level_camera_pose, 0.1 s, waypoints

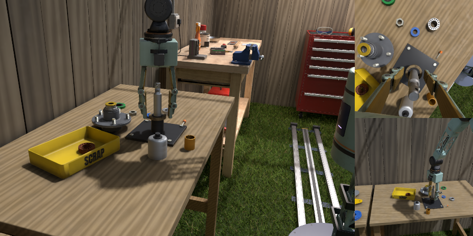R -58 374 1035, 0 100 0, 99 0 12, 74. Base. Camera 460, 1 36 93, 100 -3 0
R486594509500600500599500512074 B500500500

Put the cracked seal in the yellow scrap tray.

R486594509500600500599500512030 B500499500
